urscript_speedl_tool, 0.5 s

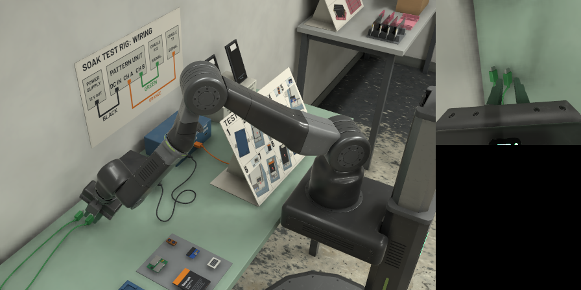R -381 1040 1037, -45 87 20, 79 50 -35, 22. Base. Camera 1074, 0 60 80, 100 1 0

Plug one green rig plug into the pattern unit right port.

speedl(in_tool([0.000, -0.010, 0.034, 0.00, 0.00, 0.00]), a=5)
rq_move(205)
set_base([0.000, 0.000, 0.000])
